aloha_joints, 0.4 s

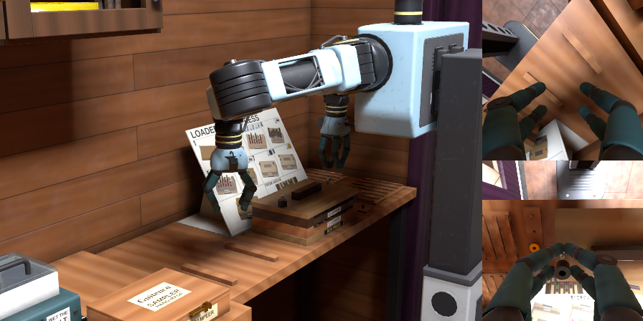R joints 86 58 -108 136 73 -77 -9, 315 -168 146, 0 0 -100, 0 100 0, 0, tips 19 -5 131, 19 8 130, -19 18 131, -19 -19 131. L joints 77 81 -98 132 -106 76 98, 336 284 145, 0 0 -100, 72 70 0, 45, tips 19 31 131, 19 -30 131, -19 -31 131, -19 31 131. Torso joints 864. Base. Camera -542 1418 617, 58 -78 -25, -80 -60 -1
[1.352, 1.416, -1.719, 2.309, -1.845, 1.328, 1.703, 0.40, 0.019, 0.031, 0.131, 0.019, -0.030, 0.131, -0.019, -0.031, 0.131, -0.019, 0.031, 0.131, 1.505, 1.011, -1.894, 2.374, 1.266, -1.337, -0.161, 0.00, 0.019, -0.005, 0.131, 0.019, 0.008, 0.130, -0.019, 0.018, 0.131, -0.019, -0.019, 0.131, 0.864, 0.000, 0.000, 0.000]

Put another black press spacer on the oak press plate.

[1.352, 1.416, -1.719, 2.309, -1.845, 1.328, 1.703, 0.40, 0.019, 0.030, 0.131, 0.019, -0.031, 0.131, -0.019, -0.031, 0.131, -0.019, 0.031, 0.131, 1.466, 1.000, -1.920, 2.352, 1.211, -1.307, -0.155, 0.00, 0.019, -0.002, 0.130, 0.019, 0.005, 0.129, -0.019, 0.012, 0.130, -0.019, -0.013, 0.130, 0.864, 0.000, 0.000, 0.000]
